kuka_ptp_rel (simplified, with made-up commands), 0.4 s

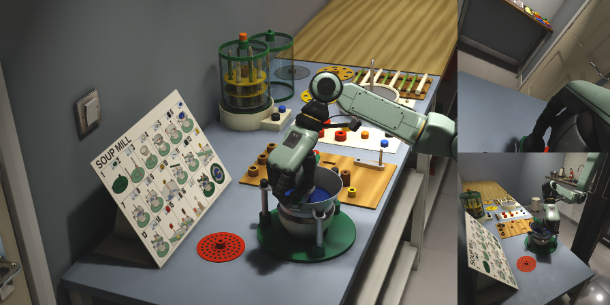R joints -14 11 103 32 -91 -51, 527 235 164, 0 3 -100, 31 95 3, 9, tips 22 36 128, 24 75 130, 8 52 84, -14 49 75. Torso joints 826. Base. Camera -66 1457 1059, 46 -74 -49, -87 -50 -6

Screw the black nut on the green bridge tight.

PTP_REL {A1 -5.53, A2 -6.57, A3 8.32, A4 -17.24, A5 10.28, A6 29.38}
GRIP(0.0)
SET_middle({middle_x 0.0, middle_y 0.2, middle_z -3.7})
SET_ring({ring_x 0.0, ring_y 1.0, ring_z -2.7})
